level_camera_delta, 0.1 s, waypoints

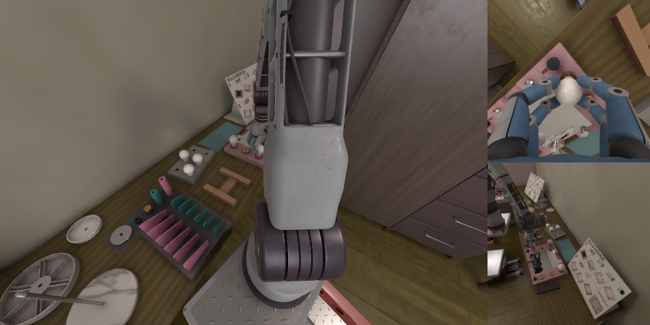R 72 485 563, 0 100 0, -94 0 -33, 23, tips 19 -19 146, 18 20 145, -18 19 146, -18 -20 146. Base. Camera 571, 0 72 70, 100 0 0

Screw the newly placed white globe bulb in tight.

R500499500500555500486t500508497i500488496m500486495r500513495 B500500500
